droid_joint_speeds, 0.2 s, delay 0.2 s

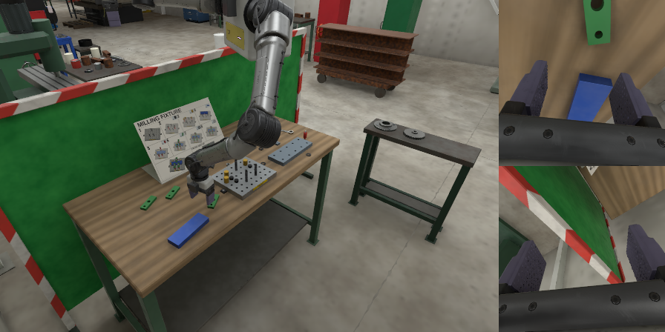R joints 92 34 -70 100 96 -111 67, 513 -150 1552, 0 0 -100, 0 100 0, 94. L joints 29 43 -83 88 41 -56 95, 341 261 952, 0 0 -100, -60 80 0, 72. Torso joints 727. Base. Camera 507 1189 1739, -31 -76 -57, -93 38 -1

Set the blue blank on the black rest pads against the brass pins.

[-0.01, 0.00, 0.00, 0.01, 0.00, 0.01, 0.00, 0.00, 0.27, -0.06, -0.08, -0.69, 0.63, 0.26, -0.81, 0.24, 0.004, 0.000, 0.000, 0.00]
